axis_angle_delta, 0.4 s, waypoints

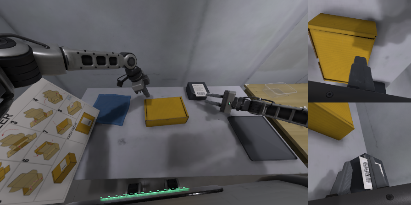R 485 -353 102, 62 72 -32, 50 -5 87, 30. L 506 -6 142, -3 -34 -94, 100 -8 0, 0. Base. Head -5 50. Camera 116 -7 546, 63 -6 -77, -9 -100 0

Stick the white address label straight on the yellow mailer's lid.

right position: 2.9 -0.3 -1.5; rotation: -0.31 -0.07 0.95 0.2; gripper: 2.8
left position: 0.0 0.0 0.0; gripper: 0.0
head: 0.1 -0.1
